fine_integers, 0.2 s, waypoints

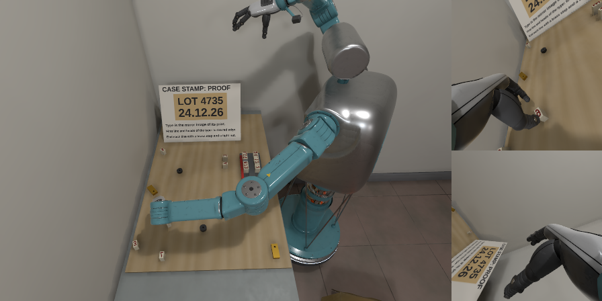R 444 66 584, 43 -12 -89, 76 58 29, 96, tips 15 -12 123, 21 106 124, 4 106 125. L 445 651 76, -1 -1 -100, -92 38 0, 21, tips 15 -21 124, 16 -72 126, 6 -44 74. Base. Camera -25 899 925, 40 -57 -72, -82 -57 -1
44369,6638,58390,12624,23647,1375,9600,1503,-1203,12307,2121,10565,12424,404,10633,12532,44534,65116,7633,17393,-26055,43,2125,1534,-2144,12441,1559,-7185,12570,637,-4353,7377,0,0,0

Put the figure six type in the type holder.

44366,6620,58408,12625,23645,1370,9600,1500,-1198,12309,2123,10560,12426,403,10630,12534,44712,65276,6533,17858,-25856,82,2118,1552,-2072,12441,1554,-7171,12567,634,-4363,7412,3,-2,0
